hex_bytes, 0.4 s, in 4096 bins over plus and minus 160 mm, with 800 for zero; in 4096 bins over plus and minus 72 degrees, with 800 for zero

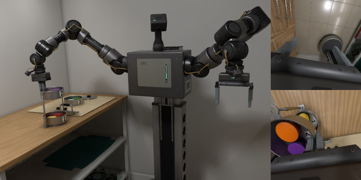R -584 323 1573, 5 100 -2, -93 6 38, 5. L 381 286 1013, 0 100 0, -89 0 45, 110. Base. Camera 1368, -1 21 98, 100 4 0

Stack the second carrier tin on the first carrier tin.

80380C8D8800800800FEF800800800800800800000800800800
